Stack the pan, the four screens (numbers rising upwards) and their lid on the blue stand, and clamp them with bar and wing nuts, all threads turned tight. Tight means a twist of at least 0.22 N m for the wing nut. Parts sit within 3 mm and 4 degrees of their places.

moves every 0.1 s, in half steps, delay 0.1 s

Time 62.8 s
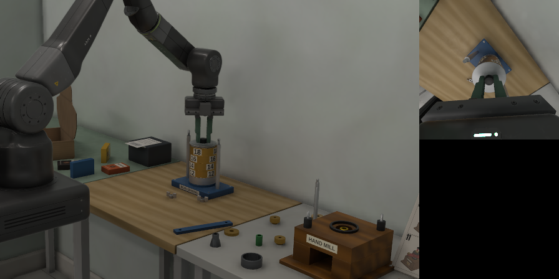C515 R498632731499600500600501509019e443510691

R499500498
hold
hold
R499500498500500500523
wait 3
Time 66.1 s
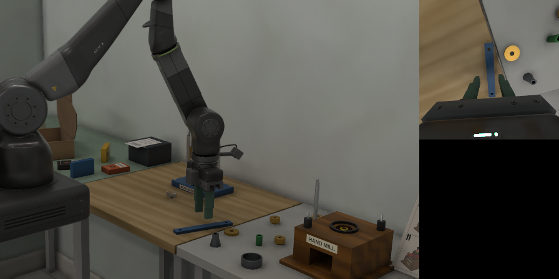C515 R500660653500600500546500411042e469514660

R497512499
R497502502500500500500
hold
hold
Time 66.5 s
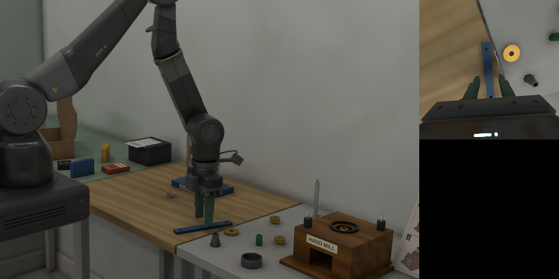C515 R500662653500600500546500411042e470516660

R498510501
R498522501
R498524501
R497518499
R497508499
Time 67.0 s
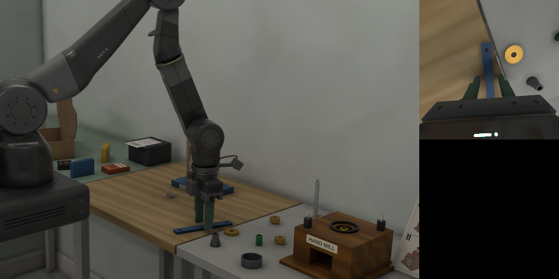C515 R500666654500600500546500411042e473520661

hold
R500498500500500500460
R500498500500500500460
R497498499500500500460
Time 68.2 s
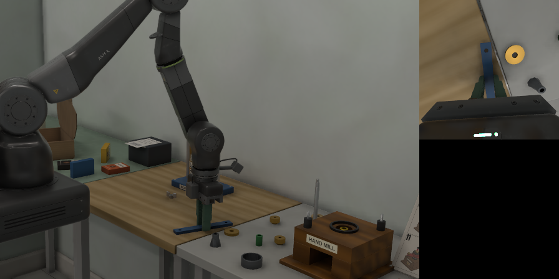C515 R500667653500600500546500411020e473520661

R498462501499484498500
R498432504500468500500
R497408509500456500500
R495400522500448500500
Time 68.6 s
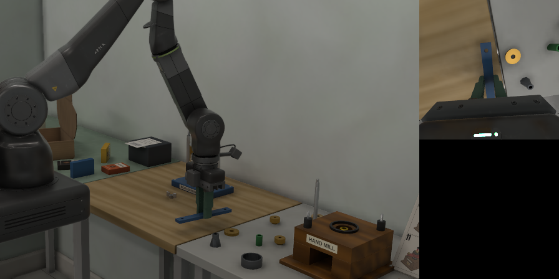C515 R500653655500600500564500424020e464509659

R498406537500444500500
R499418553500444500500
R498430566500444500500
R495442580500444500500
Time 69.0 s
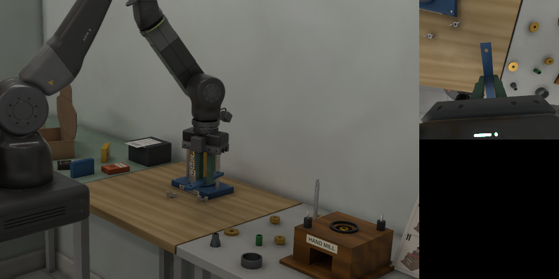C515 R500635666500600500591500458020e450498660

R496452593500446500500
R496464600500448500500
R497470602501450502500
R496474603501450502500
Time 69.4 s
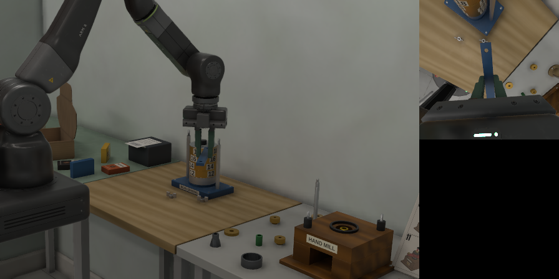C515 R499626687500600500600500498020e443497668

R497476605502450499500
R497476605502452499500
R496474603500452500500
R496474603500450500500
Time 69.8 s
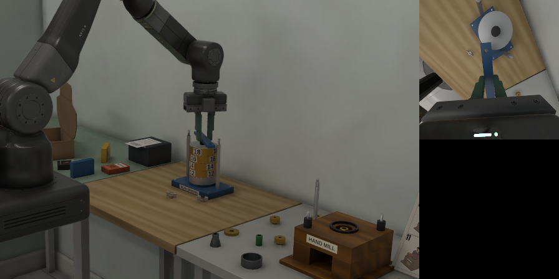C515 R498621711500600499594500535020e439499677

R496478600500452500500
R497494583503454501500
R497510562503458501500
R499520532500474500500
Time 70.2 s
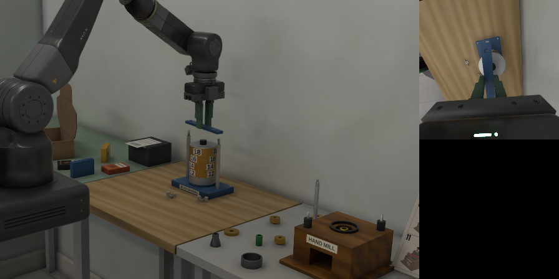C515 R498620730500600500575500566020e439504686

R498520508
R499510498
R499502496502500499500
hold
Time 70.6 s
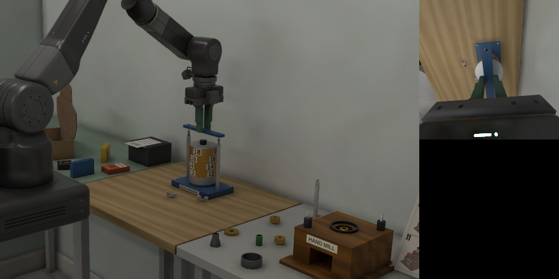C515 R498623731500600500573500569020e440506688

hold
R500502500
R500508500
R499514498
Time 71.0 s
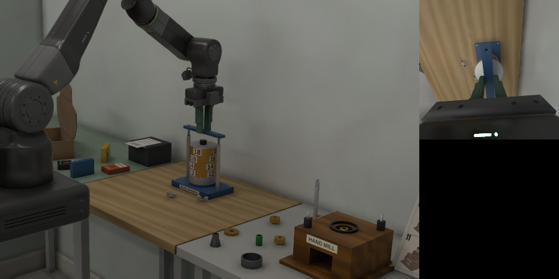C515 R498624731500600500573500569020e440506689

R499518498
R499520498
R499516498
R497508499
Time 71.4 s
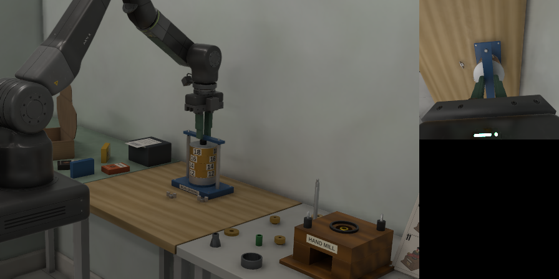C515 R498628731500600500573500569020e441508690

hold
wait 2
R499500498500500500523
hold
hold
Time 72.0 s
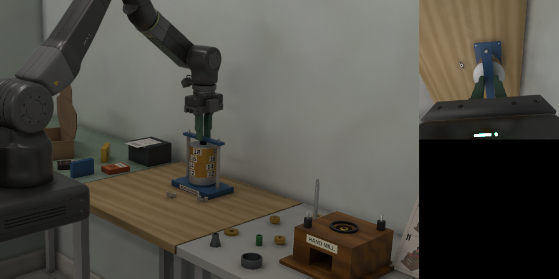C515 R498629731500600500573500569023e441509690

hold
hold
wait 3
R499482498
R499462496500502500500
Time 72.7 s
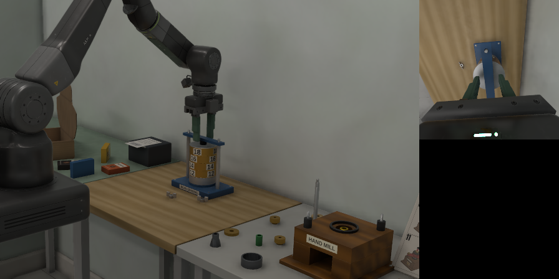C515 R498628731500600500573500569043e441508690

R501436483500508500500
R502424470500516500511
R503442450500526500500
R505474437500534500500
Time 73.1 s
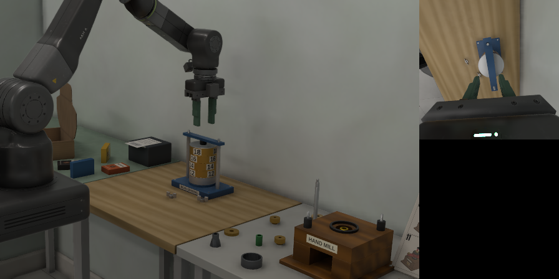C515 R498614725500600500581500559053e437500682

R506502432500536500500
R506522432500536500500
R505550437500532500500
R503574446500528500500
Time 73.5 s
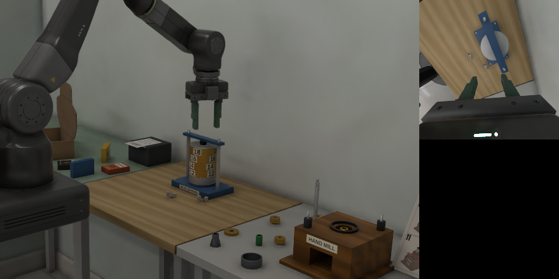C515 R500619710500600500593500536054e440499676

R502592463500520500500
R500598478500512500500
R498602489
R498600494
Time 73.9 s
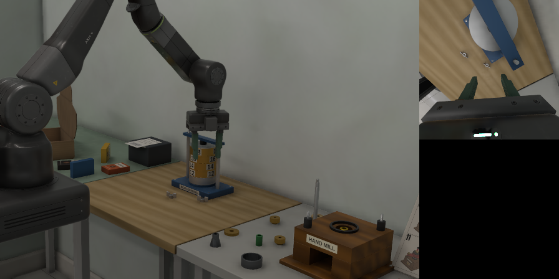C515 R501641705500600500597500526054e450508682

R499590498
R500574500
R497550499
R497528499
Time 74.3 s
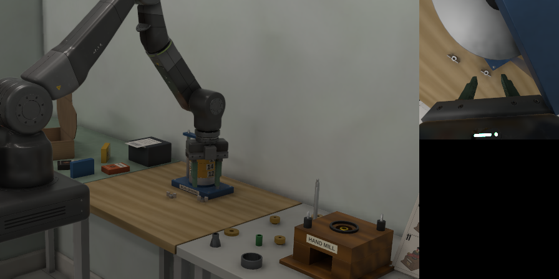C515 R501658704500600500597500526054e457519688

hold
R499500498
R499498498
hold
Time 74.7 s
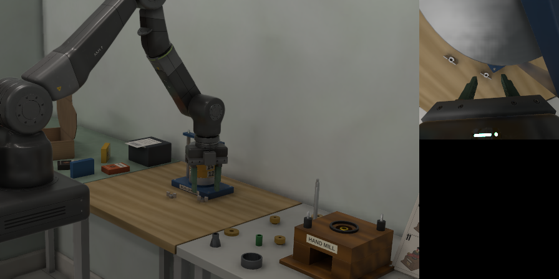C515 R501660704500600500597500526054e457520689

hold
R500506500500498500500
R500516500500496500500
R497524499
R497528499
R500524500
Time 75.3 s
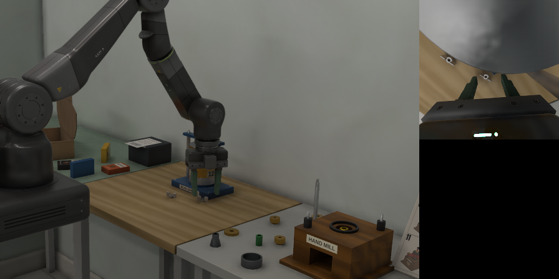C515 R500664704500600500596500528054e459524691

R500516500
R499506498
hold
R499498498500500500460
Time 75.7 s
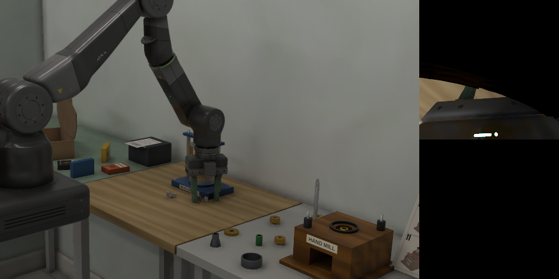C515 R501667704500600500596500528054e460526691

R500498500500500500460
R498498501500500500460
R497498499500500500460
R492500498500500500476
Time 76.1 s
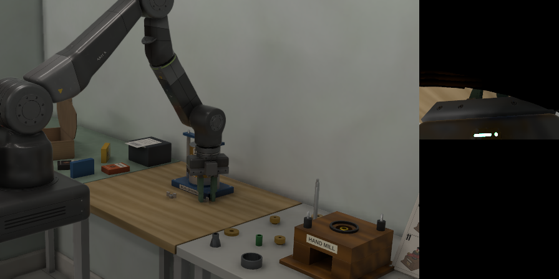C515 R502667704500600500596500527015e461526691

R488498500500498500500
hold
R488498500
hold
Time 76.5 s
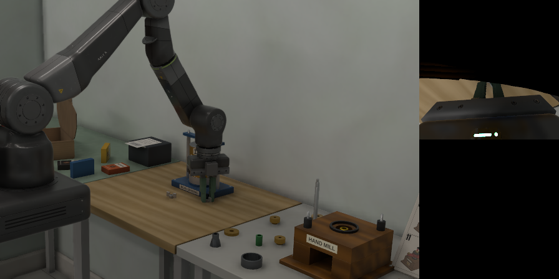C515 R501667704500600500596500527012e461526691

hold
hold
hold
R497486502
R497470502
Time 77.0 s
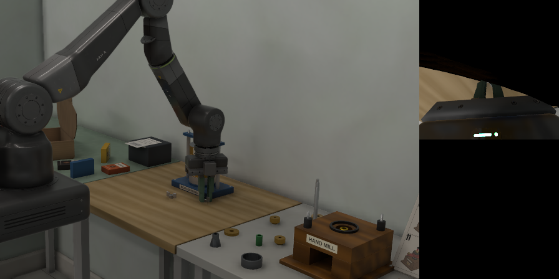C515 R501666704500600500596500528012e460525691

R498442504
R498418504
R497406502
R499404498
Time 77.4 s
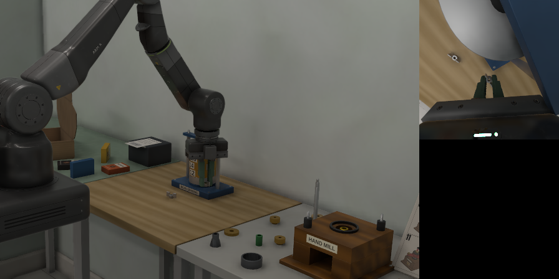C515 R500650705500600500596500528012e453514685

R501404502
R504406507
R508408516
R515412526
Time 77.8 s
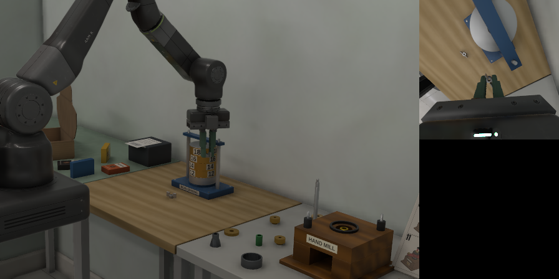C515 R502629706500600500596500528012e445503678

R526426543
R533446555
R529484548
R518516531
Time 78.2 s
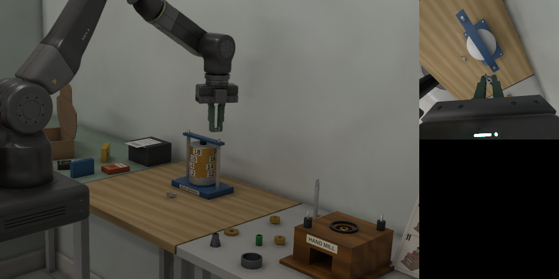C515 R508618717500600500596500528012e444503680

R507524514
R502520503
hold
R499502498
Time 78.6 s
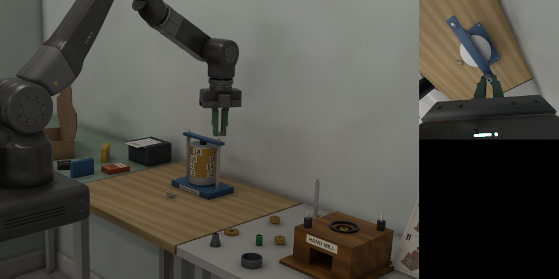C515 R509623719500600500596500528012e446506682

hold
hold
R497504499
R497508499
R499508498
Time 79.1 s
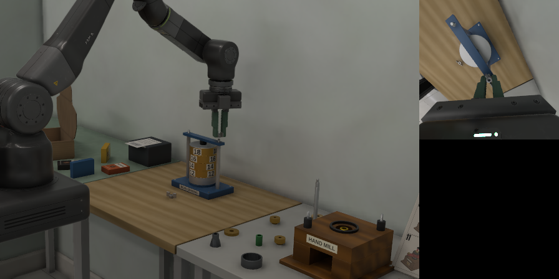C515 R509624719500600500596500528012e446507683

R499508498
R499510498
R499510498
R499506498
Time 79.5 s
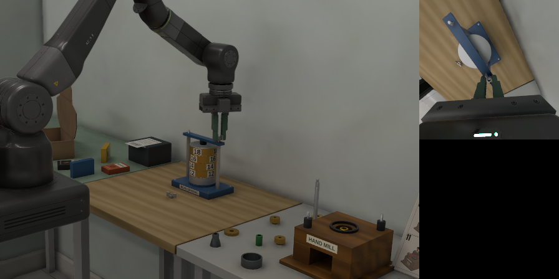C515 R509626719500600500596500528012e447508684

R499500498
hold
hold
R499500498
R499502498
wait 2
R499502498500546500500
R499502498500594500500
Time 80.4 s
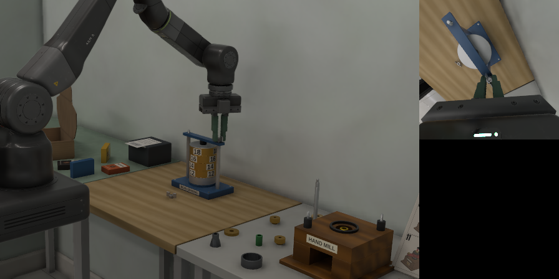C515 R509626719500600500599500514012e447508684

R498502497500610500500
R497502499500610500500
R497502499500610500500
R497502499500610500500
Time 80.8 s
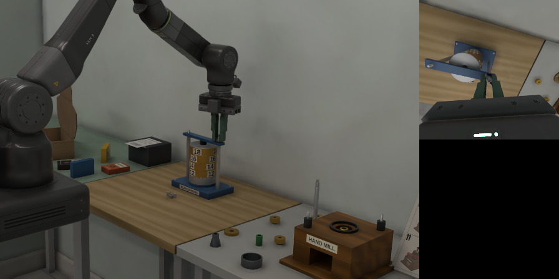C515 R509626719500600500577500437012e447508684

R497502499500610500500
R497502499500602500528
R497502499500564500500
R497502499500524500500
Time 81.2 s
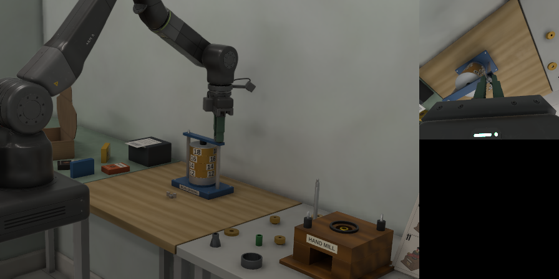C515 R509626719500600500520500402012e447508684

hold
hold
R499500498
hold
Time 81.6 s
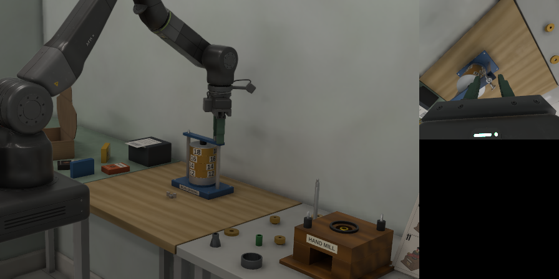C515 R509627719500600500518500402040e447508684

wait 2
R499488496
R505480490
R517484482500504500500
R527494480500508500500
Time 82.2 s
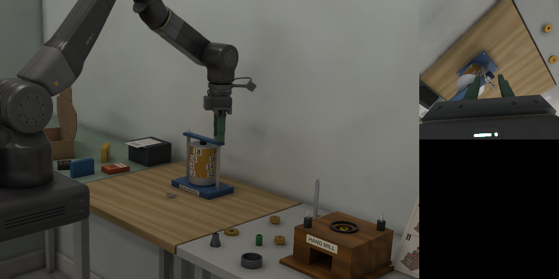C515 R510624718500600500517500402040e447507682

R525500476500508500500
R513498472502508499500
R495498470502510499500
R480498473500510500500
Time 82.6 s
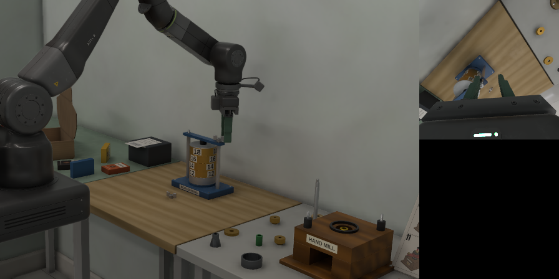C515 R514624713500600501511500401040e449507679

R465498482498510501500
R458500494500508500500
R459498507500508500500
R470498520500508500500
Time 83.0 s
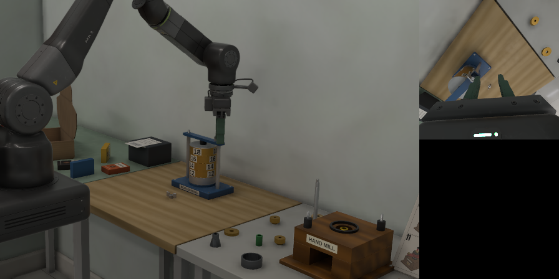C515 R507624710500600501503501400040e445503678

R488500525500508500500
R501500528500510500500
R517500522500510500500
R528500513500508500500
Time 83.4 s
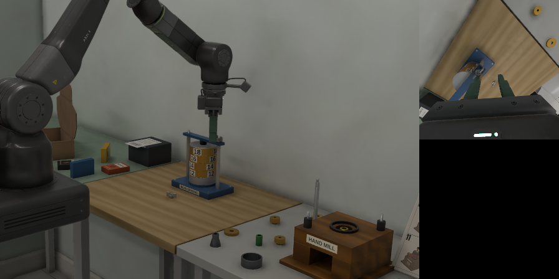C515 R505624715500600500496500400040e445505681

R533498500500508500500
R535498487502510499500
R522498476502510499500
R505498471500510500500
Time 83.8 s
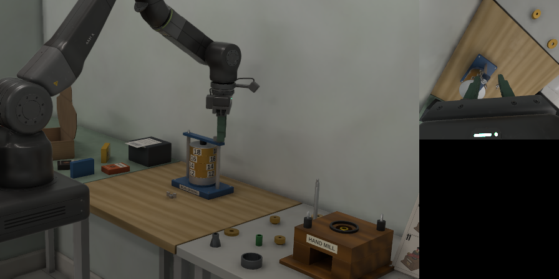C515 R512624714500600500489500401040e449507681

R487498473500510500500
R473500477500508500500
R463500491499508498500
R460498505499508498500
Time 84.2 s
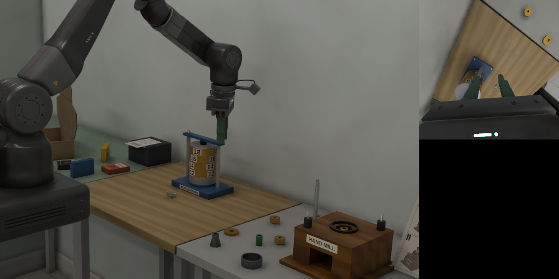C515 R509624710500600501482501402040e446504678

R463498517500508500500
R476498525501508502500
R493500526500510500500
R506500524500510500500
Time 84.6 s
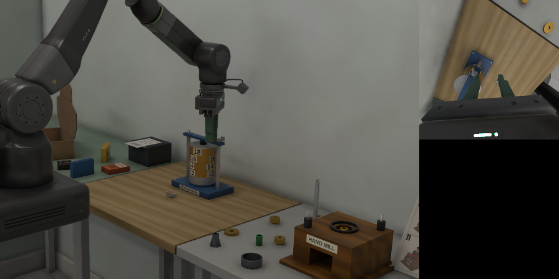C515 R503624713500600500476500403040e443503680

R521500517500508500500
R530500509500508500500
R524500511
R515502516
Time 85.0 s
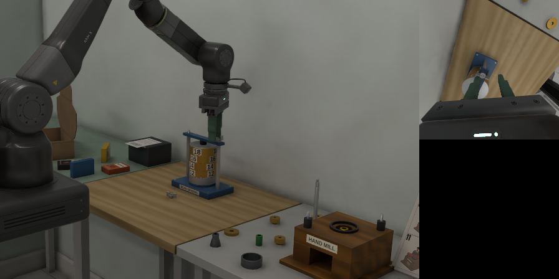C515 R508625717500600500469500405040e446506683

R505508511
R499510503500494500500
R497504499500456500500
R499500498500418500500
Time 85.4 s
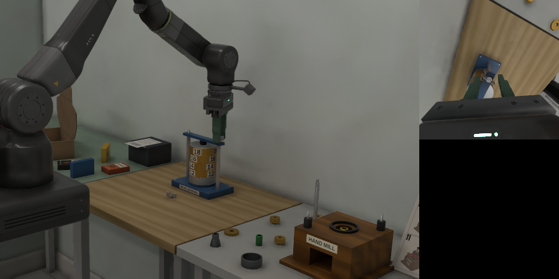C515 R509626719500600500475500403040e447508684

R499498498500402500500
R499498498500398500500
R497498499500396500500
R499500498500398500500
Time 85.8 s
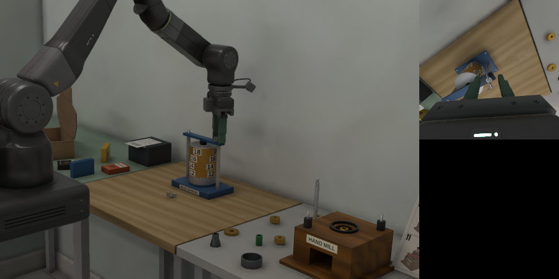C515 R509626719500600500548500412040e447508684

R499500498500398500500
R499498498500398500500
R497498499500398500500
R497498499500398500500
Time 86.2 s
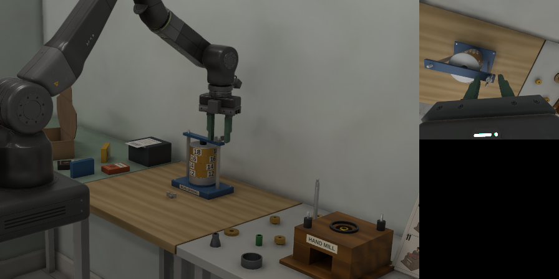C515 R509626719500600500596500472040e447508684

R499498498500398500500
R499498498500396500500
R500498500500396500500
R500498500500398500500
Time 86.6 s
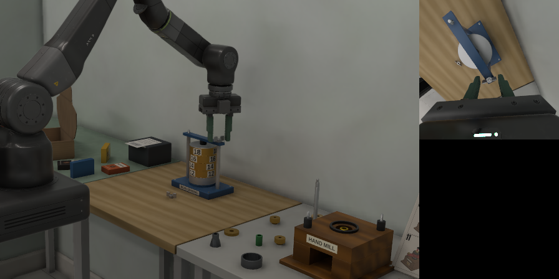C515 R509626719500600500587500548040e447508684

R499500498500398500500
R497500499500406500500
R497498499500442500500
R499498498500480500500
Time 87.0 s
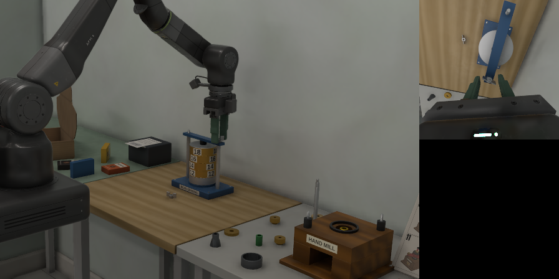C515 R509627719500600500535500594040e447508684

hold
R499498498502500499460
hold
hold
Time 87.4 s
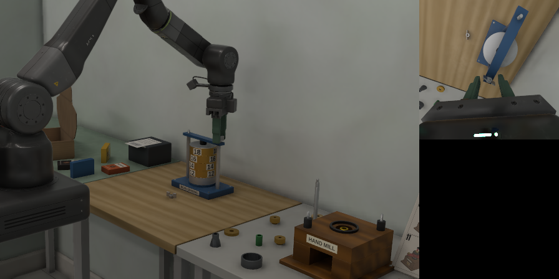C515 R509626719500600500531500595040e447508684

hold
hold
hold
hold
